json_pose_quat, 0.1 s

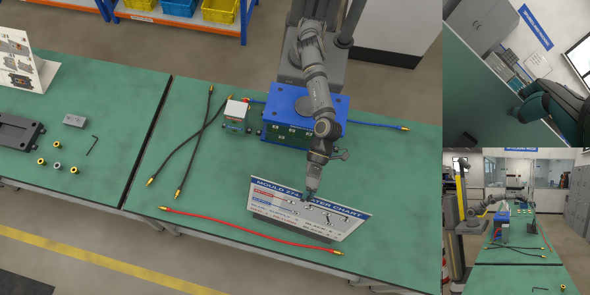R 760 81 279, 42 -6 -91, 90 -13 42, 0, tips 13 33 104, 18 44 105, 3 46 105. Base. Camera 1066 -46 1268, -38 -16 -91, -25 97 -7
{"arm": {"position": [0.760, 0.081, 0.279], "rotation": [0.164, 0.739, 0.638, 0.143], "gripper": 0.000, "thumb": [0.013, 0.033, 0.104], "index": [0.018, 0.044, 0.105], "middle": [0.003, 0.046, 0.105]}, "base": [0.000, 0.000, 0.000]}

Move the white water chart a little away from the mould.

{"arm": {"position": [0.739, 0.081, 0.271], "rotation": [0.164, 0.738, 0.638, 0.143], "thumb": [0.019, 0.065, 0.084], "index": [0.015, 0.021, 0.092], "middle": [0.004, 0.035, 0.099]}}
